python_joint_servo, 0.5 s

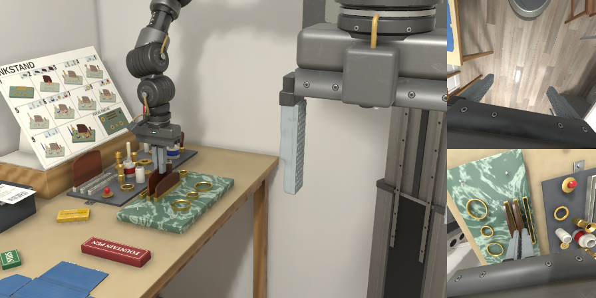R joints 71 74 -123 105 -41 -17 -97, 308 -513 889, 1 0 -100, 53 -85 1, 4. L joints 121 40 -127 85 -76 25 161, 569 395 1233, 0 0 -100, -50 87 -1, 110. Torso joints 921. Base. Camera 858 633 1398, -51 -79 -34, -83 55 -1
right.servo_j([1.238, 1.291, -2.141, 1.837, -0.707, -0.303, -1.689])
right.gripper.move(0.004)
left.servo_j([2.110, 0.690, -2.210, 1.488, -1.325, 0.431, 2.810])
left.gripper.move(0.110)
torso.move(0.921)
base.move(0.000, 0.000, 0.000)

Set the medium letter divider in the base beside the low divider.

right.servo_j([1.237, 1.290, -2.141, 1.833, -0.706, -0.300, -1.690])
right.gripper.move(0.019)
